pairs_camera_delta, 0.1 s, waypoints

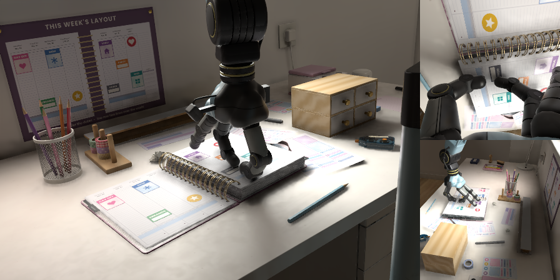R 57 54 773, 6 90 42, -50 -34 80, 15, tips 0 -20 157, 30 125 157, 0 18 160, -30 125 157. Base. Camera 361, -9 -93 -36

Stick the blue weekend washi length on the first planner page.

position x=-2 y=-1 z=-1 rotation rx=+0.3 ry=-1.0 rz=-0.2 grip=+1 thumb thumb_x=+0 thumb_y=+0 thumb_z=+1 index index_x=+0 index_y=+0 index_z=+0 middle middle_x=+0 middle_y=+0 middle_z=+1 ring ring_x=+0 ring_y=+0 ring_z=+0 | base forward=+1 left=+0 turn_left=+0.0
